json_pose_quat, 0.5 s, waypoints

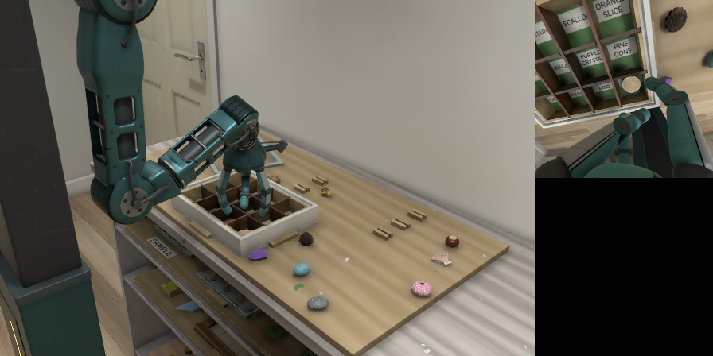R 350 58 111, 2 1 -100, -69 -72 -2, 66, tips 0 35 135, 39 22 160, -39 22 158. Base. Camera -258 -804 694, 55 71 -45, 79 -62 -1
{"arm": {"position": [0.350, 0.058, 0.111], "rotation": [0.009, -0.928, 0.373, -0.005], "gripper": 0.066, "thumb": [0.000, 0.035, 0.135], "index": [0.039, 0.022, 0.160], "middle": [-0.039, 0.022, 0.158]}, "base": [0.000, 0.000, 0.000]}

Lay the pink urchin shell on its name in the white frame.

{"arm": {"position": [0.384, -0.025, 0.113], "rotation": [-0.020, -0.945, 0.325, -0.001], "gripper": 0.079, "index": [0.048, 0.028, 0.153], "middle": [-0.045, 0.026, 0.153]}}
